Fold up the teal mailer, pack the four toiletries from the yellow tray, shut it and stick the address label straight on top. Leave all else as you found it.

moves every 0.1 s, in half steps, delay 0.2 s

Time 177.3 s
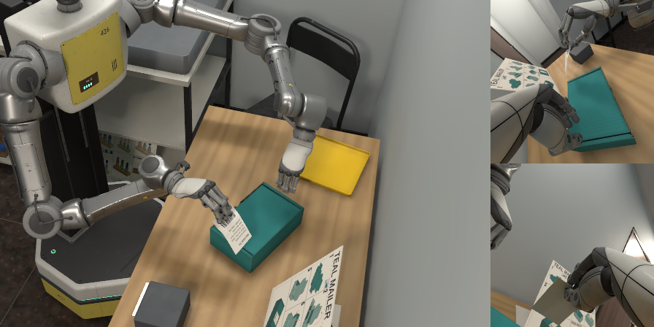C546 R506794489565557450545418465000t518547633i524559634m507560635r488556630e385818503 L546806527502600506537493593017t516466634i525433635m506433635r489433631e525747627

R561510558500508500500t497510496e583466497
R551514550t497510496m500495498e566472501
R541518547t497510496e550484520
R535520544t497510496e539492529
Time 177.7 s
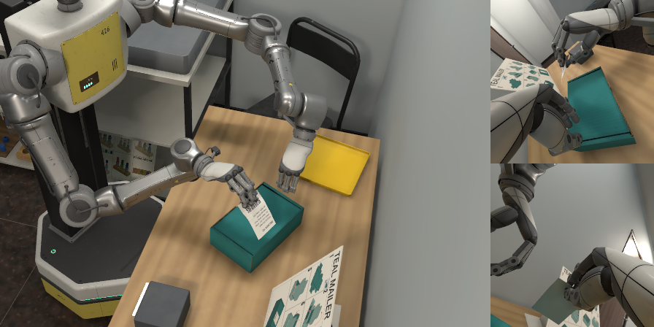C546 R521796502561557445543418462000t518547633i524559634m507560635r488556630e403813507 L546806527502600506537493593017t516466634i525433635m506433635r489433631e525747628

R522512529t497510496
Rt497510496m499496498
Rt497510496
Rt497510496
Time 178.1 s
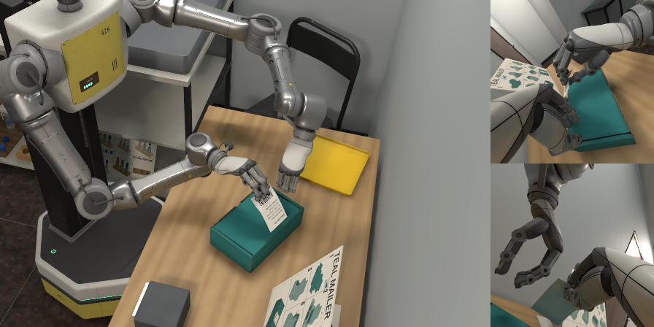C546 R528800510561557445543418462000t518547633i524559634m507559635r488556630e408812511 L546806527502600506537493593017t516466634i525433635m506433635r489433631e525747628

Rt497510496
Rt497510496
Rt497510496
R496498498t496510496
Rt496510496
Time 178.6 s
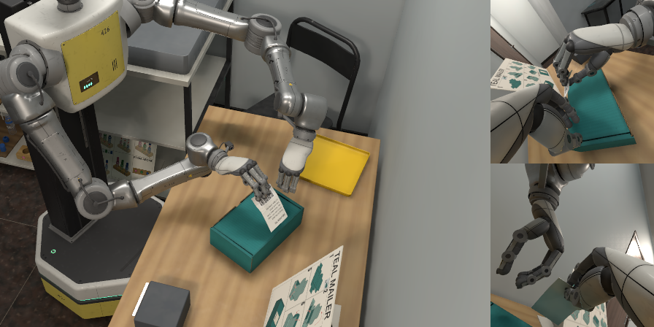C546 R528800509561557446543418462000t518547633i524559634m506560635r488556630e407812511 L546806527502600506537493593017t516466634i525433635m506433635r489433631e525747628

Rt496510496
Rt496510496
Rt496510496
R496506501t496510496
R496518501500502500500t496510496
R496528501t496510496
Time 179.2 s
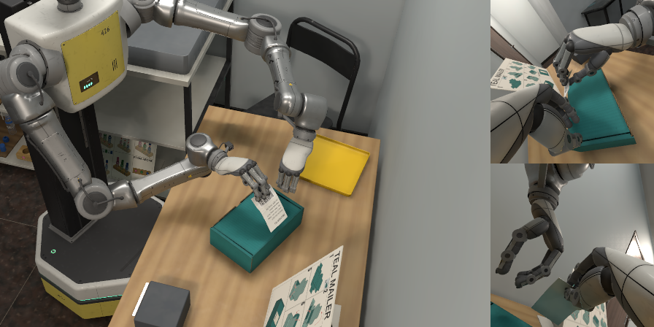C546 R527800509561557446543418462000t518547633i524559634m506560635r488556630e407812511 L546806527502600506537493593017t516466634i525433635m506433635r489433631e525747628

R493528505t496510496
R487524509t496510496 L485504486
R481522515t495510496 L465516456
R479522515t495510496 L452526433
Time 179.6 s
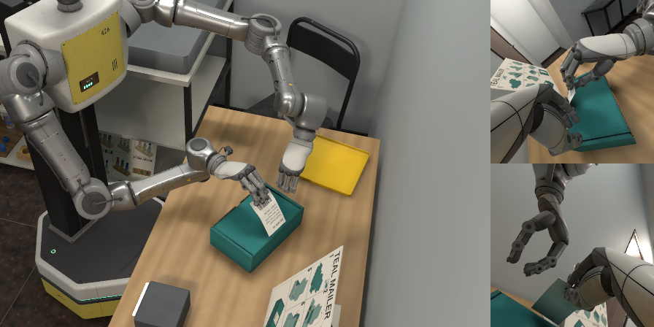C546 R526806510561557445543418462000t518547633i524559634m506560635r488556630e405814513 L545807526502600506537493593017t516466634i525433635m506433635r489433631e525748627

R480524514t495510496 L448528427
R483524511503500501500t495510496 L449528428e478512433
R488524511504502502500t495510496 L452528433499502498500e476514432
R490526510505500504500t495510496e496502505 L462532451
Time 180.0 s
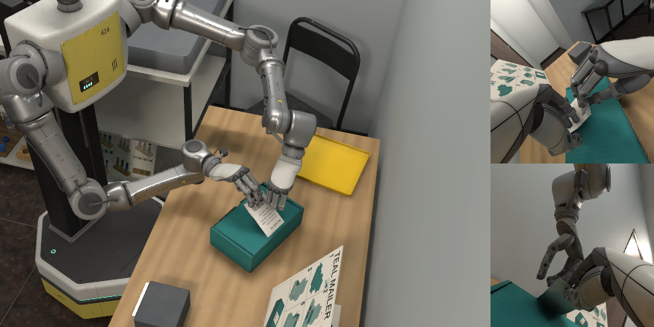C546 R522812513561558446543418461000t518547633i524559634m506560635r488556630e402816514 L535813511502600507537493593017t516466634i525433635m506433635r489433631e521751614

R490526507505500507500t495510496e495502503 L478538474
R490526507505500507500t495510496e495504506 L492536491
R490526510506500505500t495510496e494506509 L497526499
R491520508505500504500t494510496 L498516501
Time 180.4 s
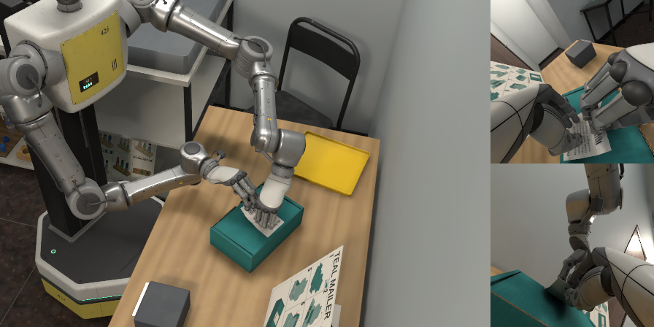C546 R521817514559561447546421459000t518547633i524559634m506560635r488556630e400817515 L530820504502600507538493592017t516466634i525433635m506433635r489433631e518754607

Rt494510495 L497518502i500500501
Rt497505498i500496499m500498499 L498520504i500499501
R500494500t500501500i500501500m500500501 Lt500499500i500496501
R502492499t500500501m500501500r500500499 Lt500494499i500498501m500499501
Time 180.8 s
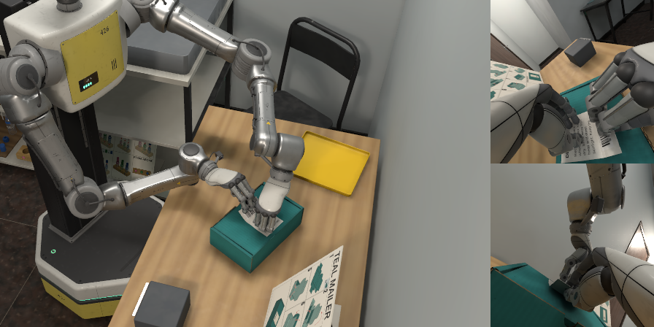C546 R519821516557564449547423457000t518546633i524559634m506559635r488557631e399818517 L530823503502600505538494592015t516466634i525436634m506435634r489433631e517757605

R502490499t500500499i500502500r500501500 Lt501490497i499500500m500501500
Rt500502499i500501500r500499500 Lt501487497i499502500
R500492500t500502499r500500501 Lt500492498
R500490500t500501499i500502500m500503500r500502500 Lt498508502i501495502m500496502
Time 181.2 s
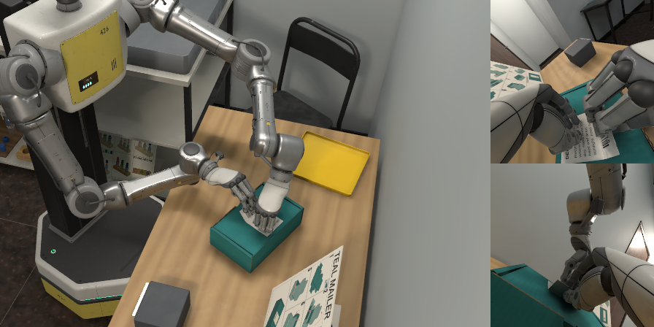C546 R520820515557564449547423457001t517543634i524560634m506560635r488557631e399818517 L530823503502600505538495592004t517458632i524438633m506436633r489433631e517757605

R500490500t499495499i500506500m500506500r500508500 Lt498511503i501493503m501495503
R498490501t500498498i500503500m500503500r500505500 Li501492503m501494503
R498490501t499495499i500506501m500505500r500508500 Lt499505501i501492503
R497490502i500503501m500502500r500504500 Lt499503501i501492503m500494503
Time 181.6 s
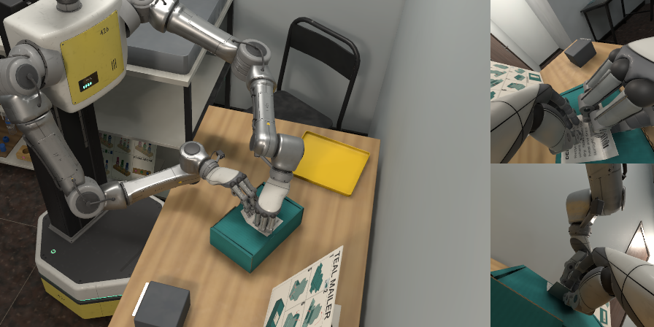C546 R520819515557564449547423457012t516537634i524564634m506565635r488563631e400818517 L530823503502600505538495592012t516464634i525437634m507435634r489433631e517757606

R495490506t499495500i501507501m500506501r500507500 Li501491503
R490490510t500497499m500504500 Lm500494503
R483490514t499494499i501507500m500506500r500507500 Li501490503m500494503
R481490518t500498499i500503500m500502500r500503500 Lm500494504
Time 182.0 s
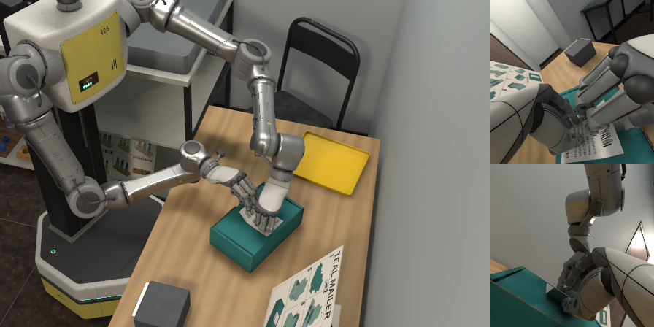C546 R520818516557564448547423457025t515529634i525571635m506570635r488570631e400818517 L530823503502600505538495592015t516466635i525436634m507434634r489433631e517757606

R480490521t500496499i500505500m500505500r500505500 Li501489504m500493504
R481490522t500498499m500503500 Lt500499499i501488503m500492504
R481492522t499496499i500506500m500506500r500506500 Li501486503m500491504
R482492520t500496499i500503500 Li501485503m500491504
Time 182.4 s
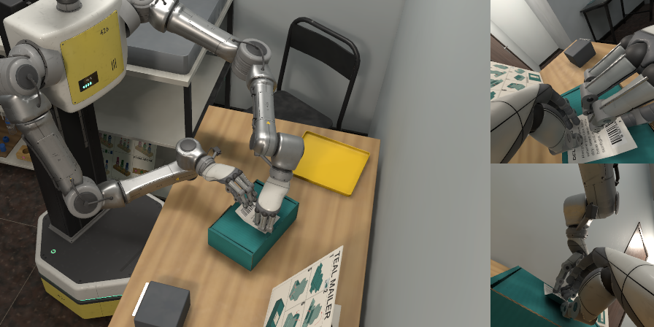C546 R517818518557564448547423457036t514524634i525576635m506575635r488575631e397819518 L530822504502600505538494592014t516467635i525437635m506435635r489433631e517757606

Li501485503m500490504
Ri500499500 Li501485503
Li501484503m500489504
Rt500499500
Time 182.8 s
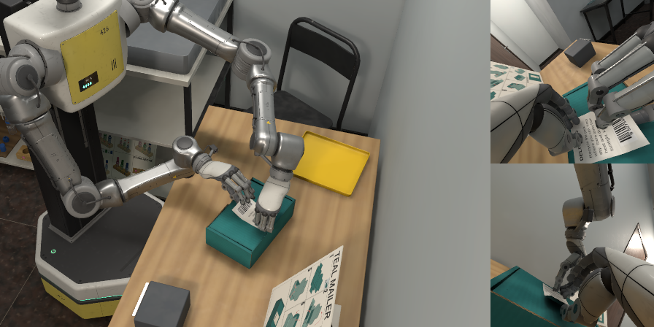C546 R515817519557563448547423457042t514521633i525579635m506579635r488579631e396820519 L530822504502600505538495592015t516466634i525435635m506435635r489433631e517757606

R493496507t500501501 Li501486503
R489498505t500502501 Lm501490504
R486496507
R484496508t500502500e494502499
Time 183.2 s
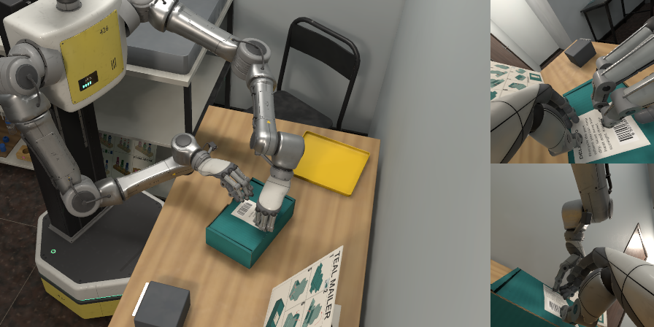C546 R513816522557564449547423457042t514521634i525578635m506579635r488579631e396820520 L531822504502600505538495592017t516466634i524432635m506433635r489433631e517757606

R484498508t500501500
R484496508
R487498506
R494498502 Li502488502
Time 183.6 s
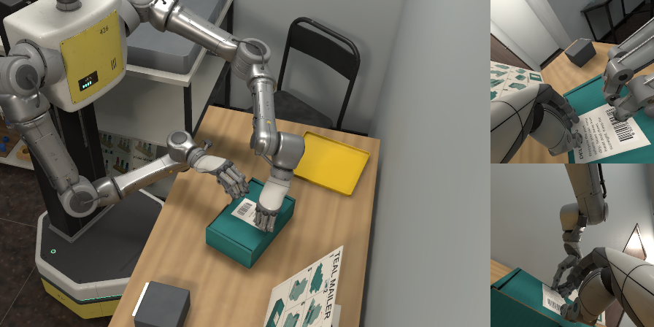C546 R510815524557564449547423457040t514522634i525578635m506579635r488579631e393821520 L531822504502600505538495592017t516466634i525432636m506433635r489433631e517757606

hold
Lm501491503
R499500498
Li501488503m500491504
hold
R501502497
hold
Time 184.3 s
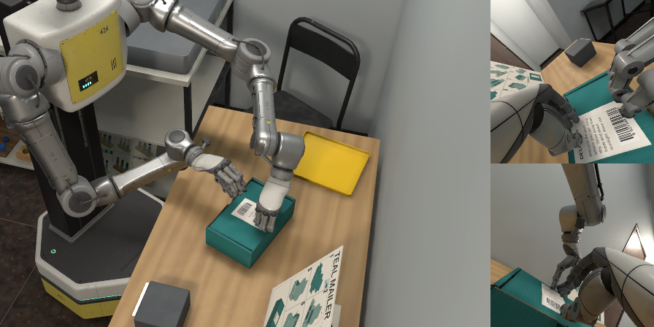C546 R509815524557564449547423457040t514522634i525578635m506579635r488579631e393821520 L531822504502600505538495592017t516466634i525433635m507433635r489433631e517757606

Li502488503
hold
Lm500490503
R494498499i500501500 L498520501
R471486500501496502500 L498512501m500491503
R443476498505492504500t500499500i500502500m500501500r500501500 L498500501i501488502
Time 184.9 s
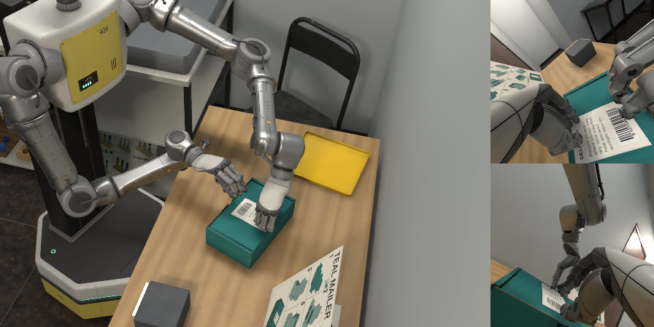C546 R509815524557564449547423457040t514522634i525578635m506579635r488579631e393822520 L531822504502600505538495592017t516466634i525433636m506432636r489433631e517757606

R427470477511486505500i500501500e432506457 L498490501500500500500m500494503
R420466457514478507500t500498500i500501500m500502500r500502500e418496430 L495482503
R418464447516474509500i500501500m500502500e410484418 L481484515502494499500i500505498m501500500
R418466447516474509500t500498500e407472413 L466490528502490499500i499510498m500506498
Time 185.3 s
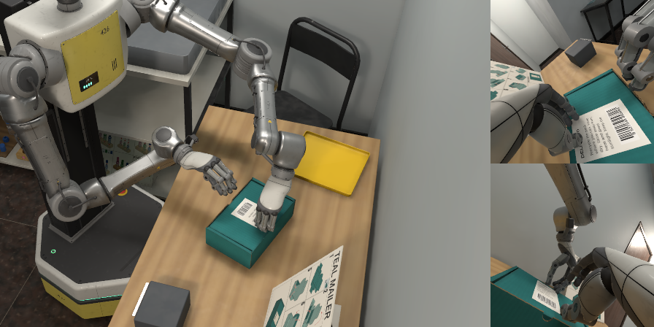C546 R498811521559569457553427457042t514522634i525580635m506580635r488580631e379823511 L531821504502600505538495592026t516466634i526422638m506425639r489433631e518756607

R419466449516474509500t500498500i500502500m500502500r501502500e407460409 L460498534502488499500i499510498m500507497
R421466447516474509500e404446405 L463502535503488501500m500506497
R422468446514474510500t500498500i500503500m500502500r500503500e400430403 L472508526501490502500
R427470450513476508500i500502500e402418409 L480514516500494500500
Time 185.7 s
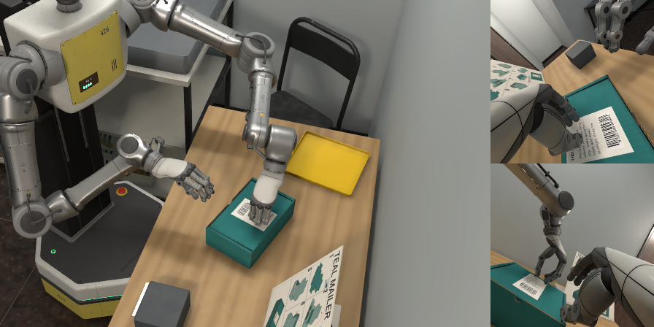C546 R480804510560577478567436461046t514520634i525582635m506582635r489582631e358814492 L524820509503600506531493595018t516466634i525432636m507431636r489433631e521756616

R455482470508484504500 L490518510
R484492491t500499500 L496518505
L499516503
R502500503500502500500 L501516504
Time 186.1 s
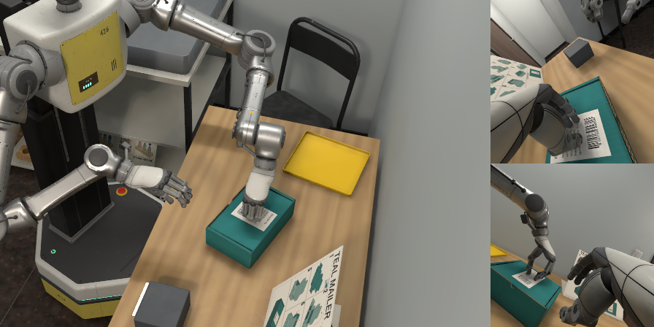C546 R468799502559581493575443467049t513518634i525584635m506584635r488585631e345802479 L521822512502600507527493596017t516466634i525433636m507433635r489433631e521758619

L501502504
L498486508m499499501
L484480516
L466482525
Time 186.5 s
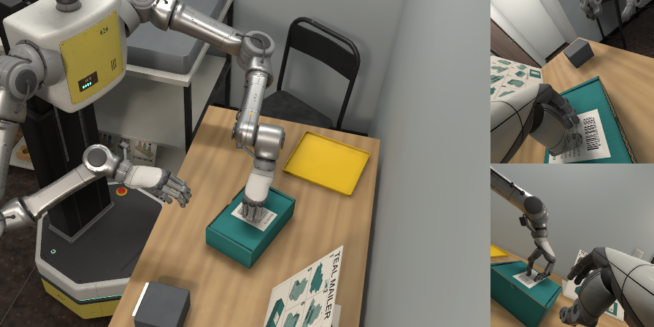C546 R469799502559581493575443467050t513518634i525584635m506584635r488585631e345803479 L521822512502600506527493596017t516466634i525433635m507433635r489433631e521758619

L461494529
L466506525
L480516516m501500500
L492518506
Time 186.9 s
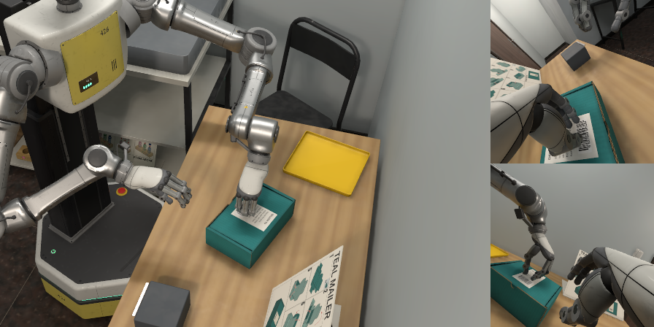C546 R469799502559581493575443467050t513518634i525584635m506584635r488585631e345803479 L514820517502600506527493596017t516466634i525433636m506432636r489433631e522758625

L498518501
L498516501
L501516504
Lm500498501
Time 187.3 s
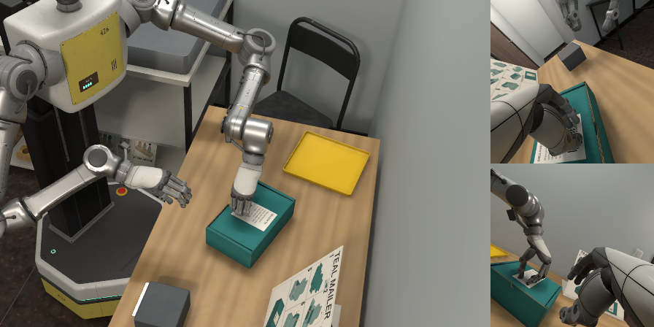C546 R469799502559581493575443467050t513518634i525584635m506584635r488585631e345803479 L513823517502600506528494596015t516466634i525435635m507434635r489433631e522760625

Li500497501
Li500496501m500497501
hold
Li501495502m500496502
R501498502 Li501495502
R502498503 Li501494502m500496502
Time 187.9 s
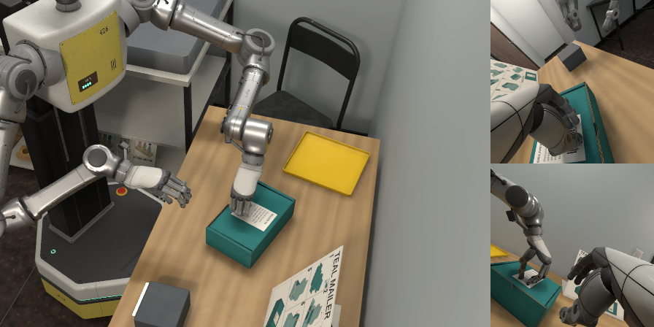C546 R469799502559581493575443467050t513518634i525584635m506584635r488585631e345803479 L512823517502600505528494596015t516466634i524435634m506435634r489433631e521760625

hold
Lm500495503
Li501493502
hold
L501504504e501494494
L501486504i501492503m500494503e505482497
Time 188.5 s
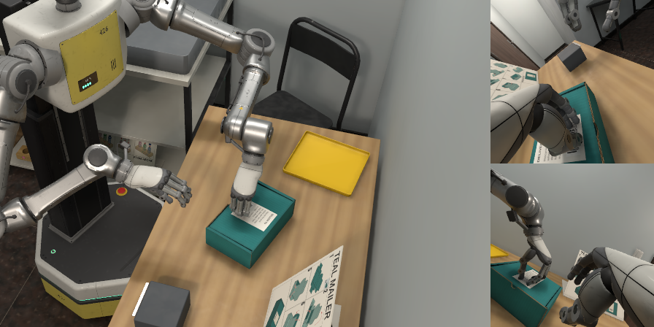C546 R469799503559581493575443467050t513518634i525584635m506584635r488585631e345803479 L513823517502600505528494596015t516466634i525435635m506434635r489433631e521760625

L506468513501496502500t500502500i501491501m500493502r500498500
L515450529497492502500i500499500m500497500
L524446549492486503500t499503500i499502498m500500498r500497500
L531454566491482504500t499503500i499502498r500496500
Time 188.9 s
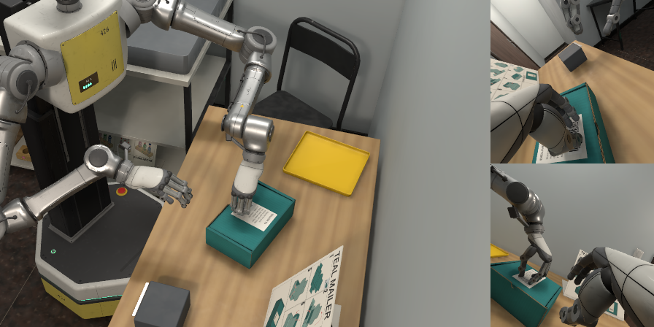C546 R469799502559581493575443467050t513518634i525584635m506584635r488585631e345803479 L514819519501600506526494596023t516467634i526426637m507428637r489432631e523756629

L536462575489478505500t499504500i500500499m500499499
L540464577489478505500t499505500i500496500m500497499r500495500
L539464575490478507500m500497500
L538464573490478507500t499505500i500495500m500495500r500495500
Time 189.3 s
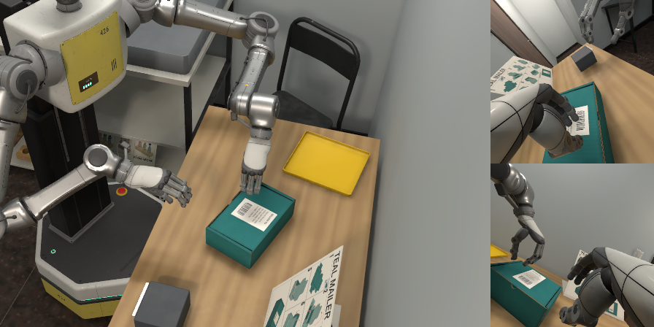C546 R469799503559581493575443467050t513518634i525584635m506584635r488585631e345803479 L520809532498600498512502599026t515471634i525428635m506428635r489427631e524754649

L538464573489478505500t500502500i500498500m500497500r500497500
L538464573489478505500t499505500i500495500m500495500r500495500
L538464573489478505500t500502500i500498500m500498500r500498500
L538464573489478505500t499505500i500495500m500495500r500495500e477466581
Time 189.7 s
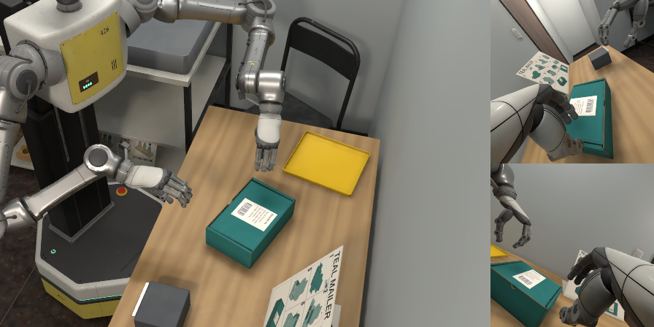C546 R469799503559581493575443467050t513518634i525584635m506584635r488585631e345803479 L529801548496599489495511599036t514475634i525423635m507423635r489422631e521750669

L528472559492484503500t499505500i500495500m500495500r500495500
L512488528497492502500i500496500r500496500
hold
L499500498
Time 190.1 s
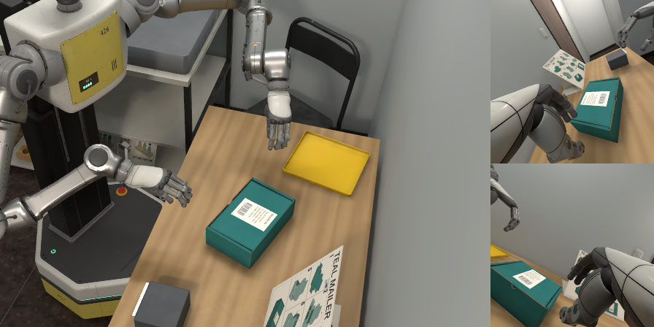C546 R469799503559581493575443467050t513518634i525584635m506584635r488585631e345803479 L535795561495598481481518597047t513481634i525417635m507417635r489416631e517744682

L497498499
hold
hold
L496498501
